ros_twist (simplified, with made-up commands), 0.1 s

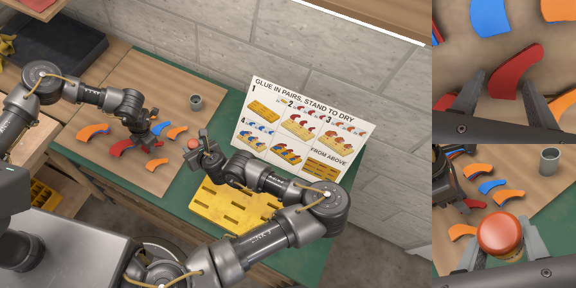R 500 -154 159, 50 58 -64, 76 -65 0, 39. L 511 38 26, 0 0 -100, -47 -88 0, 50. Base. Camera 75 -356 1116, 43 12 -90, 29 -96 1

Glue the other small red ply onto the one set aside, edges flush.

right_twist: {linear: {x: 0.000, y: 0.000, z: 0.000}, angular: {x: 0.00, y: 0.00, z: 0.00}}
right_gripper: {position: 0.029}
left_twist: {linear: {x: 0.000, y: 0.000, z: 0.000}, angular: {x: 0.00, y: 0.00, z: 0.00}}
left_gripper: {position: 0.052}
cmd_vel: {linear: {x: 0.000, y: 0.000}, angular: {z: 0.00}}
